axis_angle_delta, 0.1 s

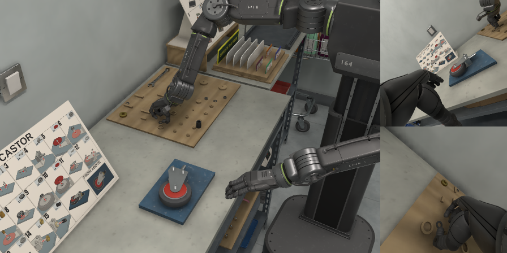R 322 -644 16, 0 0 -100, -9 -100 0, 14, tips 14 21 90, 14 58 92, 6 37 62, -8 34 55, -18 33 50. L 588 -168 117, 12 -27 -96, -41 87 -29, 81, tips 13 10 103, 18 -89 104, 3 -90 105, -11 -90 102, -24 -88 86. Base. Camera 1316 101 938, -68 -41 -61, -52 85 0

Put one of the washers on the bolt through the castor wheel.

right position: 0.0 0.0 -1.0; rotation: -0.06 -1.00 0.00 0.4; gripper: 1.4; thumb: -0.1 0.0 0.1; index: 0.0 0.0 0.0; middle: 0.0 0.0 0.0; ring: 0.0 0.0 0.0; little: 0.0 0.0 -0.1
left position: 0.0 0.0 0.0
base: 0.0 0.0 0.0
